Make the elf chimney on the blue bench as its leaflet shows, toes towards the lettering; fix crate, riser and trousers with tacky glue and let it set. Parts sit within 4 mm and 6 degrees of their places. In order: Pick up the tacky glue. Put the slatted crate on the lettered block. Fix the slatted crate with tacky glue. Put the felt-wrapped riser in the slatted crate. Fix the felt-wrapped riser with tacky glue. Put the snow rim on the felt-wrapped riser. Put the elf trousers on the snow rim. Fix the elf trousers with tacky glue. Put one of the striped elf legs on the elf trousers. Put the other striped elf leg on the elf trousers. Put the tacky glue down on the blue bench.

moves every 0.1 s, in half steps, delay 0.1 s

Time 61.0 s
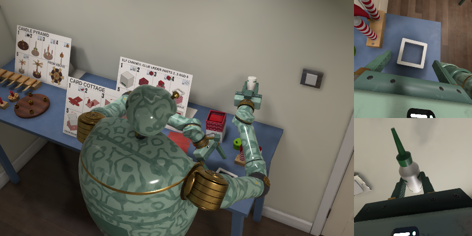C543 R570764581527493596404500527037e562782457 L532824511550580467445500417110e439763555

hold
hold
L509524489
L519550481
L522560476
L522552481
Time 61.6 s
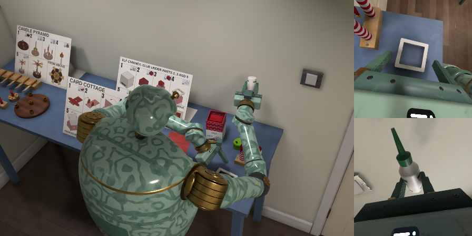C543 R570764581527493596404500527037e562782457 L535830509549580467445500417110e441766553

L520542484
L516534486
L510520492
hold
hold
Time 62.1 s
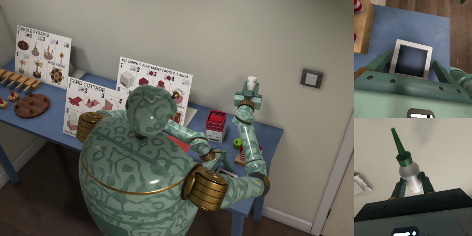C543 R570764581527493596404500527037e562782457 L539839505550580467445500417110e447772547

L498498499500502500500
hold
L500500500
hold
hold
L498498499500500500478
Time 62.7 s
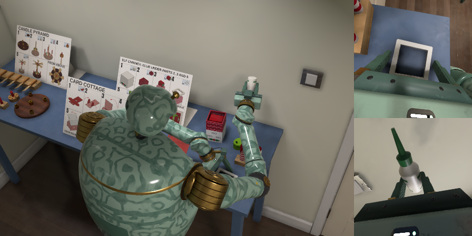C543 R570764581527493596404500527037e562782457 L539839505549580467444500417110e447772547

hold
hold
hold
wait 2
L500468500500500500490
L498438506500498500500
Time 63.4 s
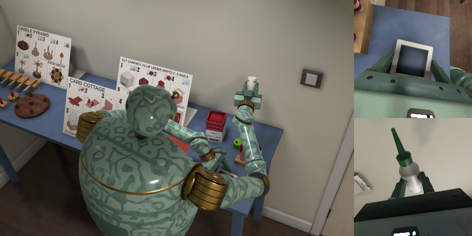C543 R570764581527493596404500527037e562782457 L539839505549580467444500417095e447772547

L489420524500496500500
L478418545500494500500
L471418560500492500500
L468422568500492500500
L469424570500492500500
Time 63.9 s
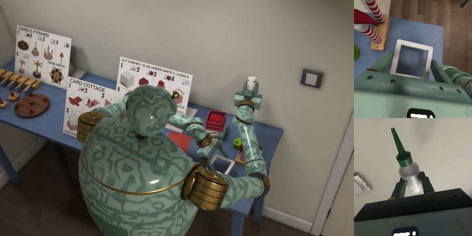C543 R570764581527493596404500527037e562782457 L535821514551580469448500415095e440761555

L467424569497492501500
L466424571498492499500
L467426574500490500500
L471432579500490500500
L476440585500490500500
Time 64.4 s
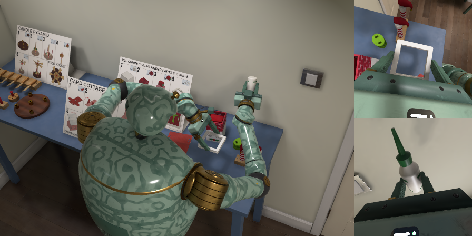C543 R570764581527493596404500527037e562782457 L527801532553580473455500411095e426749562

L486460596500490500500
L496480602500490500500
L506502604500490500500
L515516602502490501500
L517522592502490501500
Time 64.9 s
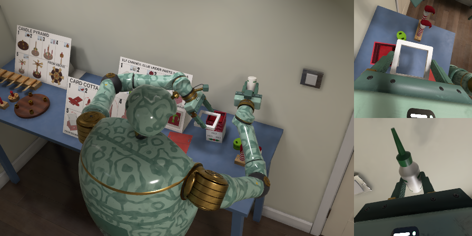C543 R570764581527493596404500527037e562782457 L524793557555580477463500407095e421744564

L516524579502492501500
L511518560503494499500
L509512541503496499500
L504506519
L502502504500498500500
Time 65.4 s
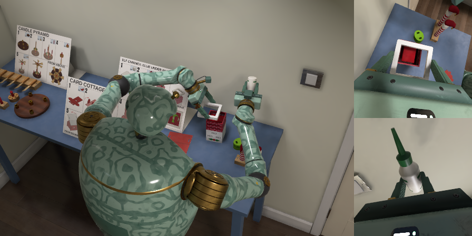C543 R570764581527493596404500527037e562782457 L528798576556580481468500405095e429746563

hold
hold
hold
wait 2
L519506496
L539514492
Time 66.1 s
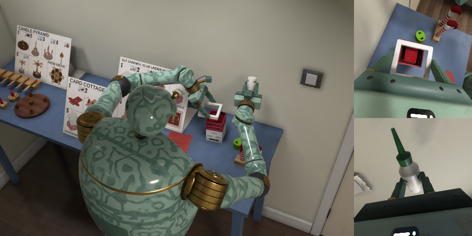C543 R570764581527493596404500527037e562782457 L529799577556580481469500405095e429747562

L539520492
L525520495
L509518497
L503518499
L500516500
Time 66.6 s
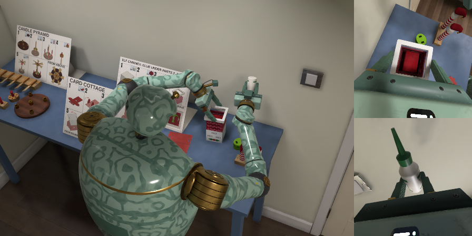C543 R570764581527493596404500527037e562782457 L536804575556580481469500405095e437749560

L501514498
L499514497
L498512499
L498506499
hold
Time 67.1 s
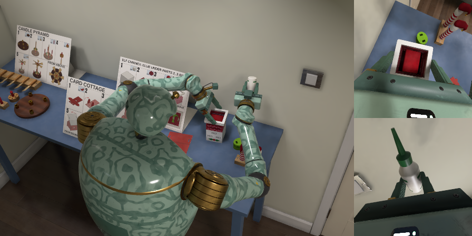C543 R570764581527493596404500527037e562782457 L536808575556580481469500405095e438752559

hold
hold
L498500499500500500515
hold
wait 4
L492470502
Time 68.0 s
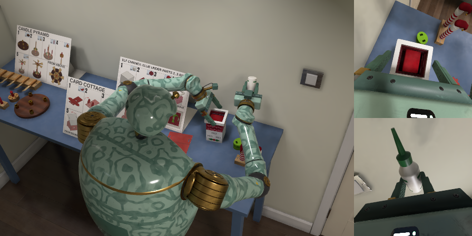C543 R570764581527493596404500527037e562782457 L536808575557580481469500405110e438752559

L482444505
L477436506
L481450504
L489470502
hold
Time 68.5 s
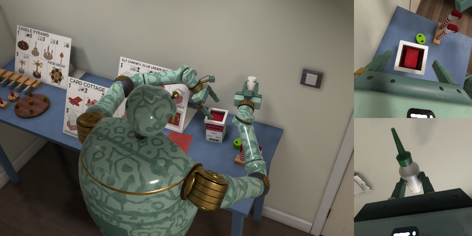C543 R570764581527493596404500527037e562782457 L532797576557580482469500405110e433746562

L498498499
hold
B500500499
B501498489
B503495472
B505492455
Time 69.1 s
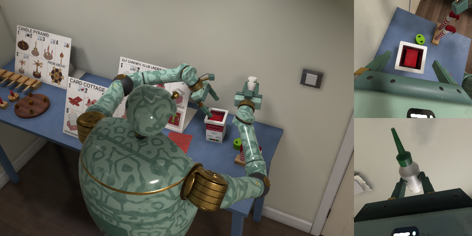C543 R572764579528493596404500528037e562782456 L533796576556580481468500405110e434745562

B506490444
B506490441
B506491448
B504493462
B502497481
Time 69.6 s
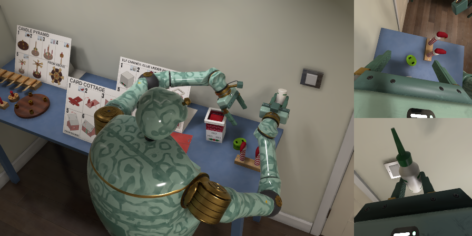C543 R601764556545493589411500545037e569782436 L562796559552580471451500413110e462745564

hold
hold
hold
hold
hold
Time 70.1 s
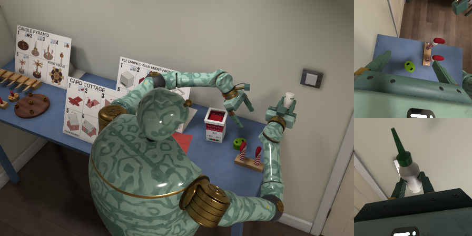C543 R605764551548493588412500548037e569782432 L567796556551580469448500414110e467745564

hold
hold
hold
hold
L512508518502486508464
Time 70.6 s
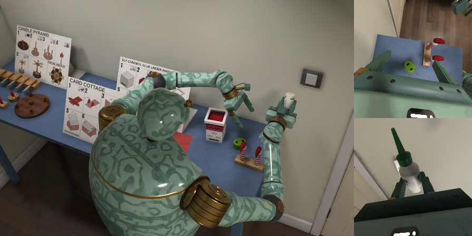C543 R606764551548493588412500548037e569782432 L567796556551580469448500414110e467745564

L528520535504474517500
L532526539503468521500
L524526532503466521500
L509528523503466521500
L493530510506466520500
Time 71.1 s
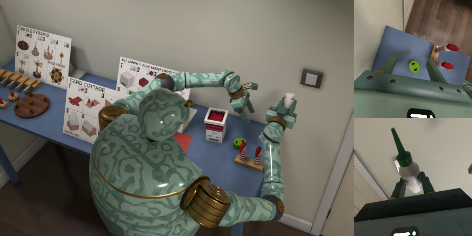C543 R606764551548493588412500548037e569782432 L573801563545587480467495406074e477744559

L479534496506466520500
L468536484503466521500
L461538479503468521500
L459538476503468521500
L457538475503468521500
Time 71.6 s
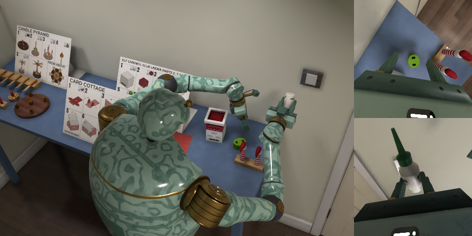C543 R606764551548493588412500548037e569782432 L567810562531595495497495400074e479743558

L457536475503468521500
L464532479502472518500
L471524482500478514500
L483514489502488508500
hold
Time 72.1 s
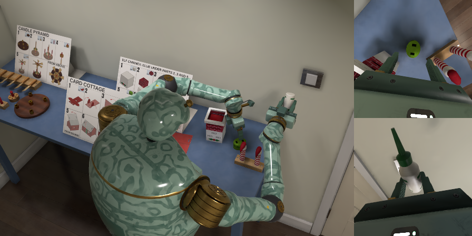C543 R606764551548493588412500548037e569782432 L557819556515599503524499403074e479744557

hold
hold
hold
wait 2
L509526501
L517552504
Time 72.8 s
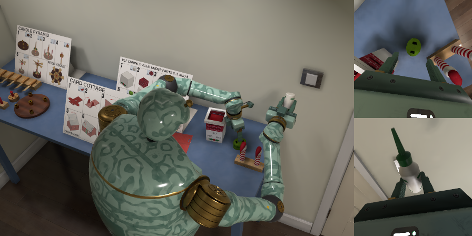C543 R606764551548493588412500548037e569782432 L557820556514599504525500403074e480744557

L518562505
L516556505500500500500
L511548502
L507540500
L504522500
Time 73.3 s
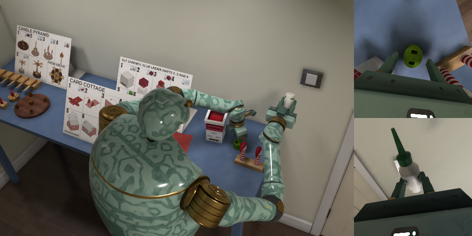C543 R606764551548493588412500548037e569782432 L561835557513599503525500403074e486753550

L500508500
hold
hold
hold
L500498500500500500468
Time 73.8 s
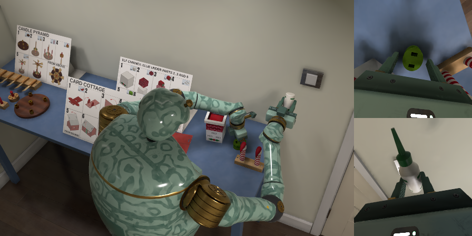C543 R606764551548493588412500548037e569782432 L561837557513599503525500403074e487755548

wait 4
L498498499500500500492
hold
hold
hold
L502466501
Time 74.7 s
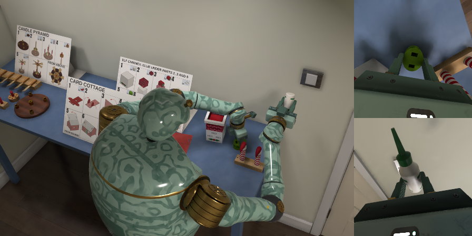C543 R606764551548493588412500548037e569782432 L561837557513599503525500403048e487755548

L504432505500502500500
L516410520500510500500
L529408536500520500500
L536404544500526500500
L531402544500530500500
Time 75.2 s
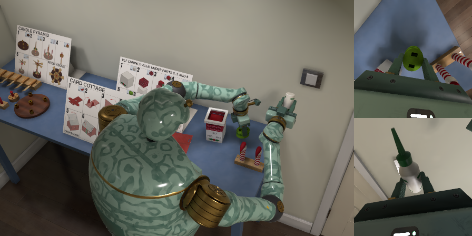C543 R606764551548493588412500548037e569782432 L566818562514599502516500401048e488746550

L510396528500532500500
L488394507500532500500
L469402489500530500500
L459418478499526502500
L464440479499518502500
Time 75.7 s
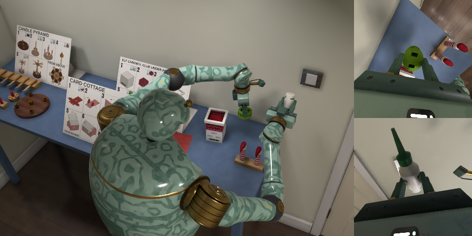C543 R606764551548493588412500548037e569782432 L565793566515599499488501401048e487732552

L473458483499512502500
L485478490
hold
L498498499500502500500
hold
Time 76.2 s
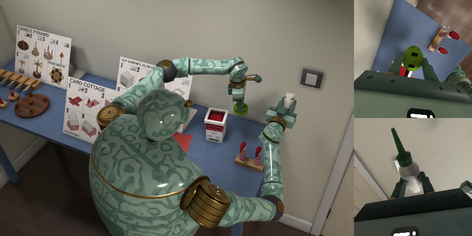C543 R606764551548493588412500548037e569782432 L560785563514599497481500402048e480725557

L498500499500500500500
B500500501
B497498511
B493494528
B490491544
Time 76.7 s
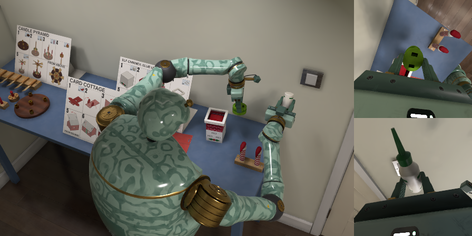C543 R603765553546493589411500546037e569782433 L558786564513599498482500402048e479725557

B488490552
B488490550
B491493539
L501498498 B496496520
hold
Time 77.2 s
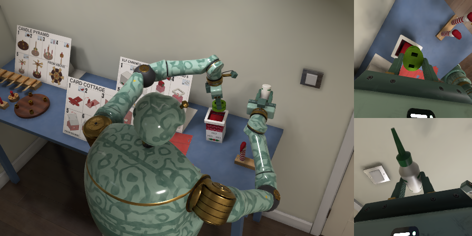C543 R583764566531493595405500532037e568782443 L536785570514599500498500400048e459725551

hold
hold
hold
hold
hold
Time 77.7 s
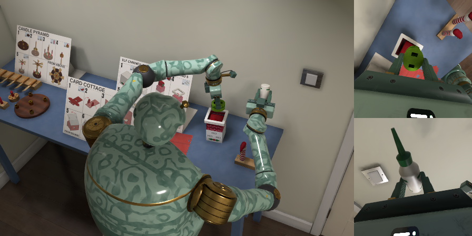C543 R583764567531493595405500531037e568782443 L536785570514599500498500400048e458725550

R471508498 L470500502
R436516496 L436500504500498500500
R404522497 L406500509
R394526498 L397504512498498499500
R395532508e431534515 L401520524497496501500
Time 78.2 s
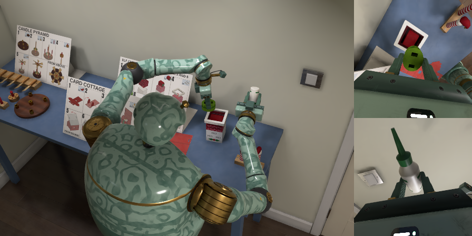C543 R569768566531493595405500531037e562788444 L522786572514599501499501400048e447724554

R398534522 L416538538499496502500
R409536546 L448560555
R423536564 L478574564500498500500
R440534575e435474563 L498574565502496501500
R451528573497498501500e449460565 L506566556
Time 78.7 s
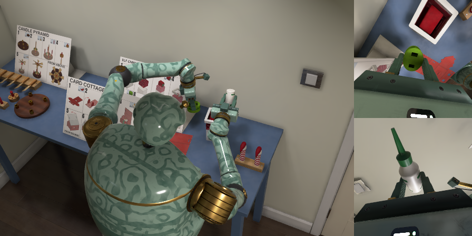C543 R547776575532493595405500532037e542792452 L508797583514599500502499400048e433730557

R464522555 L509550541
R476514537 L506532528
R488508518 L503516514
R497500508
L503498499500498500500
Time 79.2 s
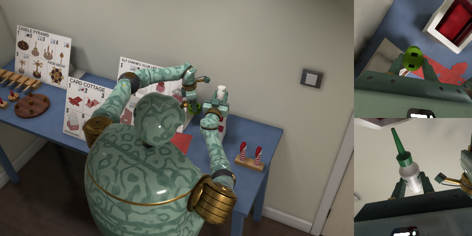C543 R538781588531494595405500531037e532784464 L509809593514599501503500400048e441738556

hold
hold
hold
hold
R480506509 L498498499
R462514518
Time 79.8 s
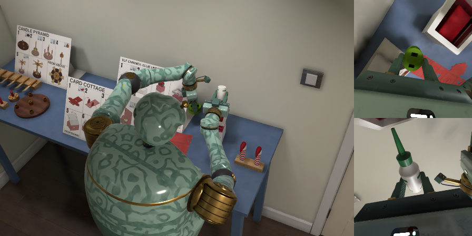C543 R539781588531494595405500531037e532784464 L510809593514599501504500400048e442738556

R466522516
R487528506500500500490
R499524497
R502514497
R507508497
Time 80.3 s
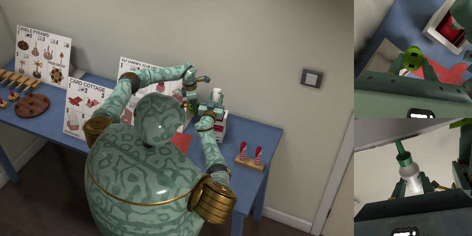C543 R534787591531493595405500531036e528781468 L510809593514599501504500400048e442738556

R509500497
R513498494
R516498494
R516500494
R512500496
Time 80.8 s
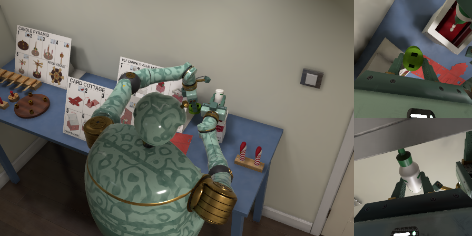C543 R537788590531493595405500531036e529782467 L510809593514599500504500400048e442738556

R507500497
R504498498500500500504
R501492498
R499484497
R499472497
